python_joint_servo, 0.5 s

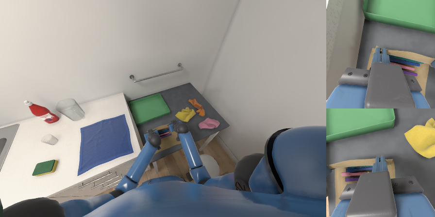R joints -5 -7 105 6 -59 -10, 530 -153 852, 62 15 -77, 24 -97 0, 2. L joints -40 -1 98 -32 -73 56, 490 25 851, 63 15 -76, 23 -97 0, 6. Torso joints 717. Base. Head -10 52. Camera 105 -13 1635, 60 -11 -79, -17 -98 0
right.servo_j([-0.092, -0.122, 1.831, 0.113, -1.022, -0.168])
right.gripper.move(0.002)
left.servo_j([-0.692, -0.018, 1.719, -0.567, -1.281, 0.971])
left.gripper.move(0.006)
torso.move(0.717)
base.move(0.000, 0.000, 0.000)
head.move(-0.176, 0.909)

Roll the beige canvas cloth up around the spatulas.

right.servo_j([-0.075, -0.209, 1.871, 0.143, -0.885, -0.201])
right.gripper.move(0.003)
left.servo_j([-0.767, -0.070, 1.733, -0.684, -1.251, 1.084])
